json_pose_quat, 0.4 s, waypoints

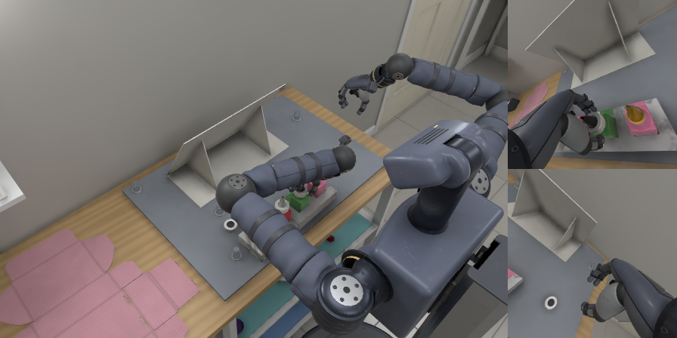R 490 -351 1113, 0 0 -100, 100 10 0, 40, tips 14 19 124, 24 74 125, 6 74 125, -10 40 66, -21 39 59. L 427 -66 987, -1 -2 -100, -93 -37 1, 46, tips 15 -16 124, 24 -77 125, 6 -77 125, -10 -40 66, -22 -39 60. Base. Camera -85 600 1985, 50 -45 -74, -67 -74 1
{"right": {"position": [0.490, -0.351, 1.113], "rotation": [0.000, 0.671, 0.741, 0.002], "gripper": 0.040, "thumb": [0.014, 0.019, 0.124], "index": [0.024, 0.074, 0.125], "middle": [0.006, 0.074, 0.125], "ring": [-0.010, 0.040, 0.066], "little": [-0.021, 0.039, 0.059]}, "left": {"position": [0.427, -0.066, 0.987], "rotation": [0.009, 0.829, -0.559, 0.001], "gripper": 0.046, "thumb": [0.015, -0.016, 0.124], "index": [0.024, -0.077, 0.125], "middle": [0.006, -0.077, 0.125], "ring": [-0.010, -0.040, 0.066], "little": [-0.022, -0.039, 0.060]}, "base": [0.000, 0.000, 0.000]}

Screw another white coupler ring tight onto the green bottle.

{"right": {"rotation": [0.000, 0.666, 0.746, 0.003], "gripper": 0.039, "thumb": [0.015, 0.019, 0.124], "middle": [0.006, 0.075, 0.126], "little": [-0.021, 0.039, 0.060]}, "left": {"position": [0.428, -0.065, 0.988], "rotation": [0.002, 0.939, -0.344, -0.001], "thumb": [0.014, -0.017, 0.124], "little": [-0.021, -0.039, 0.060]}}
